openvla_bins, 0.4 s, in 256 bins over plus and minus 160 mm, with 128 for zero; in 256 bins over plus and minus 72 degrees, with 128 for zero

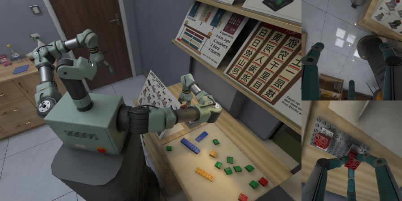R 250 45 1176, 8 71 70, -44 -60 67, 26, tips 0 -18 144, 21 10 146, -20 10 146. L -342 -202 1116, 8 71 70, 98 8 -19, 142, tips 0 82 147, 71 -41 147, -71 -41 147. Base. Camera 944, -8 -71 -70

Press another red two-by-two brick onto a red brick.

128 130 129 131 127 130 21 128 128 128 128 128 128 129 129 128 128 128 128 128 128 128 255 128 128 128 128 128 128 128 128 128 128 128 128
